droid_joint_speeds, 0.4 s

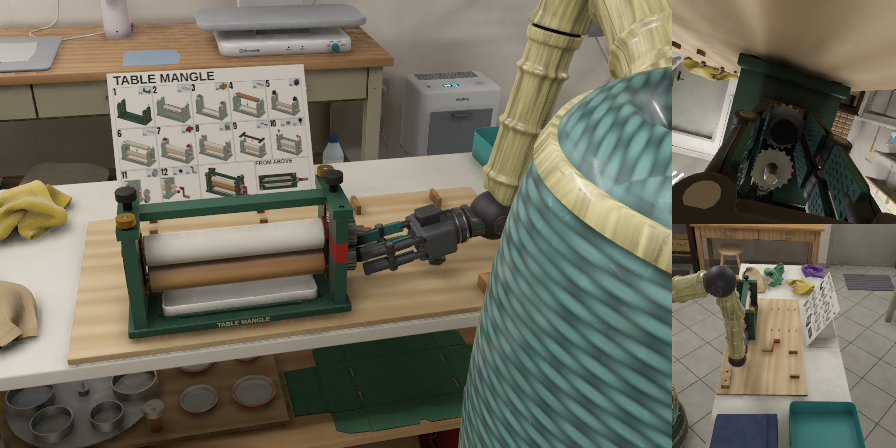R joints 136 51 -26 121 80 -66 -1, 550 -431 85, 68 70 -21, -72 70 0, 35. Torso joints 657. Base. Camera 64 462 706, 46 -74 -49, -84 -54 2

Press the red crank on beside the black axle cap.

[0.14, -0.04, -0.21, 0.01, -0.08, -0.09, 0.07, 0.68, 0.000, 0.000, 0.000, 0.000]
